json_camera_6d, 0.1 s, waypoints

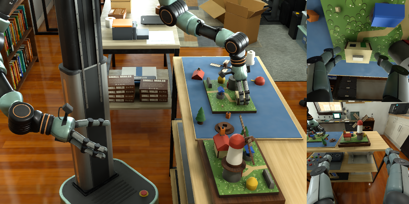R -147 102 1096, 96 24 18, 4 51 -86, 126, tips 0 -75 146, 12 74 147, -12 74 147. L 365 -30 1554, 20 83 52, -3 -53 85, 80, tips 0 49 146, 12 -48 147, -12 -48 147. Base. Camera 862, 0 -85 -53
{"right": {"position": [-0.147, 0.102, 1.096], "rotation": [0.294, -0.829, -0.476, 0.035, 0.507, -0.861], "gripper": 0.126, "thumb": [0.000, -0.075, 0.146], "index": [0.012, 0.074, 0.147], "middle": [-0.012, 0.074, 0.147]}, "left": {"position": [0.365, -0.030, 1.554], "rotation": [-0.979, 0.188, 0.082, -0.030, -0.528, 0.848], "gripper": 0.080, "thumb": [0.000, 0.049, 0.146], "index": [0.012, -0.048, 0.147], "middle": [-0.012, -0.048, 0.147]}, "base": [0.000, 0.000, 0.000]}

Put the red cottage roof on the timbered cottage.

{"right": {"position": [-0.147, 0.102, 1.096], "rotation": [0.293, -0.830, -0.475, 0.035, 0.506, -0.862], "gripper": 0.126, "thumb": [0.000, -0.075, 0.146], "index": [0.012, 0.074, 0.147], "middle": [-0.012, 0.074, 0.147]}, "left": {"position": [0.360, -0.055, 1.541], "rotation": [-0.978, 0.189, 0.086, -0.029, -0.538, 0.843], "gripper": 0.081, "thumb": [0.000, 0.049, 0.146], "index": [0.012, -0.049, 0.147], "middle": [-0.012, -0.049, 0.147]}, "base": [0.000, 0.001, -0.001]}
